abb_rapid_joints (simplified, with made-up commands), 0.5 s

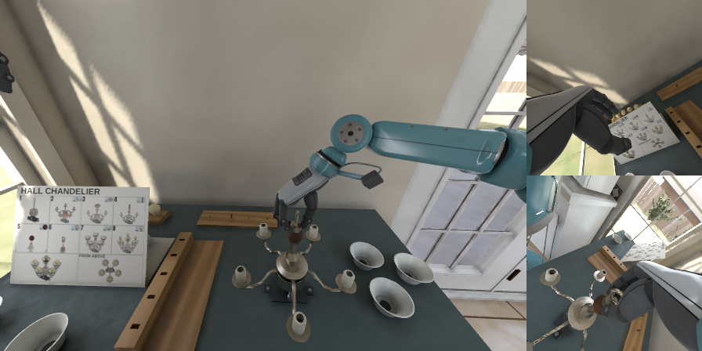R joints 125 48 -102 103 124 -64 -34, 480 -149 260, -1 -8 -100, 11 99 -8, 17, tips 14 30 124, 22 62 125, 4 61 125. L joints 151 42 -93 64 96 -99 22, 539 329 548, 0 0 -100, -100 0 0, 50, tips 15 -14 125, 21 -79 125, 4 -80 126. Torso joints 224. Base. Head -11 27. Camera 193 -17 547, 87 -17 -46, -19 -98 0
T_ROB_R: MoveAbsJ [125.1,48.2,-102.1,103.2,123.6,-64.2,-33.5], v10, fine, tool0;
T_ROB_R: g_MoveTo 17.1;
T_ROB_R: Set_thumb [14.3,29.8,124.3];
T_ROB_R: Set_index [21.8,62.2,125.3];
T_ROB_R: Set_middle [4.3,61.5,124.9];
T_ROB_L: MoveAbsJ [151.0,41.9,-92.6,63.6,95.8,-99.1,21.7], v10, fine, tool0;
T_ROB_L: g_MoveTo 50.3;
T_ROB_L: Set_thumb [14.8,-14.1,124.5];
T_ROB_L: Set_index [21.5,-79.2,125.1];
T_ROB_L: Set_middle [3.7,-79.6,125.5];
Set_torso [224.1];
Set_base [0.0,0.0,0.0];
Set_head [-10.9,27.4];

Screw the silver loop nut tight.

T_ROB_R: MoveAbsJ [143.8,46.4,-119.1,122.3,90.3,-55.5,50.2], v200, fine, tool0;
T_ROB_R: g_MoveTo 2.0;
T_ROB_R: Set_thumb [18.3,47.8,119.3];
T_ROB_R: Set_index [20.4,49.9,121.8];
T_ROB_R: Set_middle [4.5,56.2,122.9];
T_ROB_L: MoveAbsJ [151.0,42.0,-92.6,63.8,95.8,-99.0,21.7], v10, fine, tool0;
T_ROB_L: g_MoveTo 50.4;
T_ROB_L: Set_thumb [14.7,-14.2,124.5];
T_ROB_L: Set_index [21.4,-79.3,125.0];
Set_torso [225.1];
